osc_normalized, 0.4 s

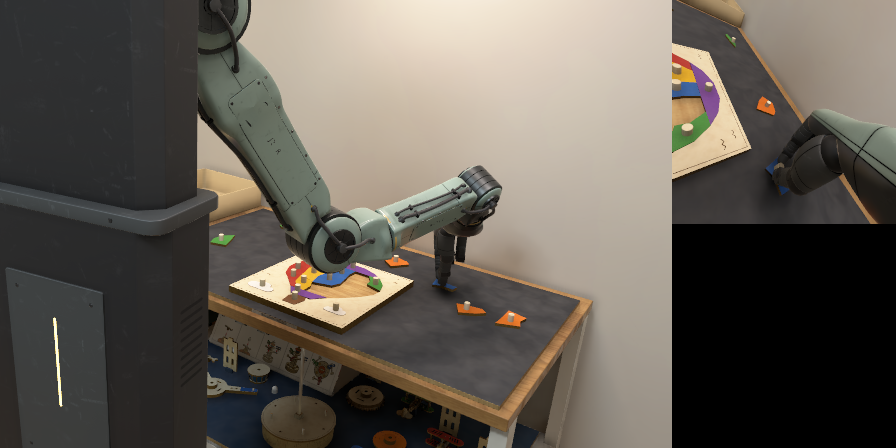R 642 -265 45, 0 0 -100, 94 35 0, 0, tips 19 43 149, 21 70 150, 8 53 88, -13 48 78. Base. Camera -655 -477 579, 89 32 -32, 36 -93 8

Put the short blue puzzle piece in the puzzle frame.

[-0.002, 0.001, 0.116, 0.000, -0.001, 0.013, 1.00, 0.000, 0.000, 0.000, 0.000, 0.000, 0.000, 0.000, 0.001, -0.021, 0.000, 0.000, -0.015, 0.000, 0.000, 0.000]
